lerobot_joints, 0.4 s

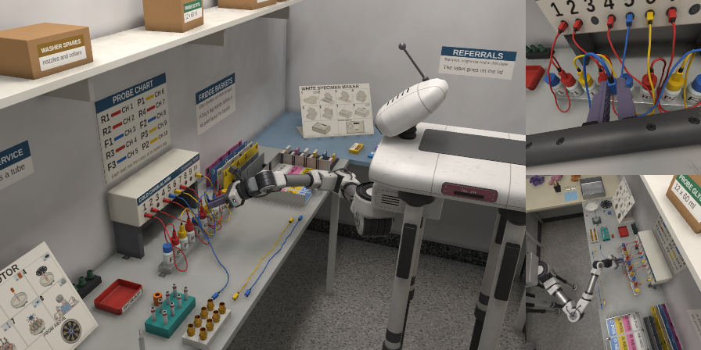R joints 65 83 -77 125 -134 61 50, 822 16 1027, 86 21 -47, 25 -97 2, 11. Torso joints 599. Base. Camera 18 1495 1934, 34 -84 -43, -93 -38 0
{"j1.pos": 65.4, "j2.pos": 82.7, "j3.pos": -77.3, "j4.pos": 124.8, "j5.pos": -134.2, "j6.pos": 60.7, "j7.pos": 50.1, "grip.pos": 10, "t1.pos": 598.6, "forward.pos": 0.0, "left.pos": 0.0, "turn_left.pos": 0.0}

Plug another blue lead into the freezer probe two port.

{"j1.pos": 60.0, "j2.pos": 79.2, "j3.pos": -79.1, "j4.pos": 114.2, "j5.pos": -140.3, "j6.pos": 55.5, "j7.pos": 49.2, "grip.pos": 0, "t1.pos": 598.6, "forward.pos": 0.0, "left.pos": 0.0, "turn_left.pos": 0.0}
